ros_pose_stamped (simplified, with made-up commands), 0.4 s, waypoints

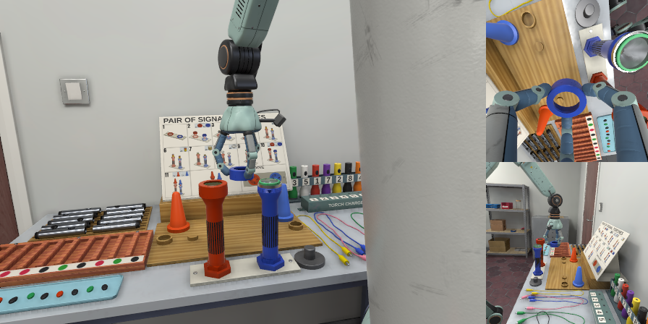R 469 11 200, 1 0 -100, -47 88 0, 52, tips 0 -35 146, 29 16 146, -29 17 146. Base. Camera -134 303 351, 88 -43 -19, -45 -89 -3
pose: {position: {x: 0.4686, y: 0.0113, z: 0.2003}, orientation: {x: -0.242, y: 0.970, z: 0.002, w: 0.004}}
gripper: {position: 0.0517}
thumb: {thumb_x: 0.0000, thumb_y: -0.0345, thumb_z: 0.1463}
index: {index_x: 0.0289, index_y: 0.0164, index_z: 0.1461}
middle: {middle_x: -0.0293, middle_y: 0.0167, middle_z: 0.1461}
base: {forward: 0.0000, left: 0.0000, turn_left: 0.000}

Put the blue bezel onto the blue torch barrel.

pose: {position: {x: 0.3839, y: 0.0013, z: 0.2348}, orientation: {x: -0.561, y: 0.828, z: 0.002, w: -0.001}}
gripper: {position: 0.0367}
thumb: {thumb_x: 0.0000, thumb_y: -0.0214, thumb_z: 0.1425}
index: {index_x: 0.0117, index_y: 0.0070, index_z: 0.1397}
middle: {middle_x: -0.0122, middle_y: 0.0068, middle_z: 0.1399}
base: {forward: 0.0001, left: 0.0000, turn_left: 0.000}
